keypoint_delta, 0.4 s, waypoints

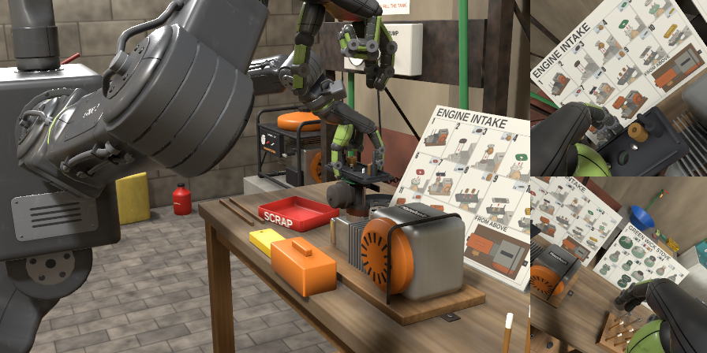R 86 75 718, 0 100 0, 93 0 37, 86, tips 15 -4 124, 24 97 125, 6 97 125, -10 40 66, -21 39 59. L 166 285 1111, 1 100 2, -92 2 -39, 64, tips 15 -9 124, 24 -87 125, 6 -87 125, -10 -40 63, -21 -39 57. Base. Camera 474, -1 26 97, 100 4 0

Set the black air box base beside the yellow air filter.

R510521556502501515502499486t500500500i500500500m500500500r500500500l500500500 L499471501514499506486500495t501487499i500508500m500508499r500500496l500499497 B500500500
